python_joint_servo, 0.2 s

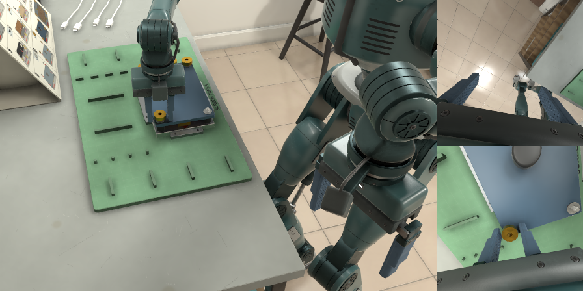R joints 59 51 -67 108 -109 94 -11, 431 -233 65, 0 0 -100, -90 44 0, 34. L joints 124 53 -110 83 -71 100 -152, 489 343 319, 0 0 -100, 0 -100 0, 110. Torso joints 384. Base. Camera 864 553 842, -44 -57 -70, -81 58 3
right.servo_j([1.025, 0.894, -1.162, 1.890, -1.899, 1.642, -0.195])
right.gripper.move(0.034)
left.servo_j([2.169, 0.925, -1.923, 1.450, -1.240, 1.749, -2.650])
left.gripper.move(0.110)
torso.move(0.384)
base.move(0.000, 0.000, 0.000)

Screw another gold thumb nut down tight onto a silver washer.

right.servo_j([1.056, 0.903, -1.202, 1.890, -1.883, 1.619, -0.696])
